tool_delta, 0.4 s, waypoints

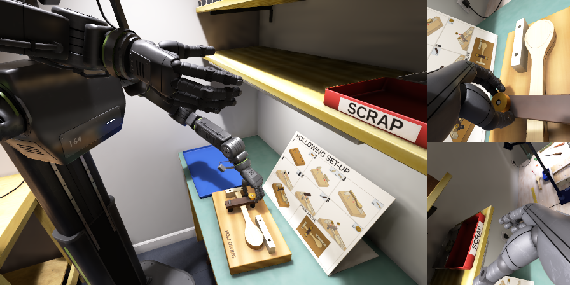R 4 58 310, 92 16 35, 29 30 -91, 81, tips 13 -10 103, 18 89 104, 3 90 105, -11 90 102, -24 88 86. L 95 606 628, -2 100 1, -73 -3 68, 32, tips 13 -18 104, 20 -63 105, 5 -62 106, -8 -34 48, -18 -35 43. Base. Camera 703, -4 49 87, 100 8 0

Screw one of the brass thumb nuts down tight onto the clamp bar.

R500501499500500500500 L497499496503500384501t500500500i500500500m500501500r500500503l500502505 B500500500
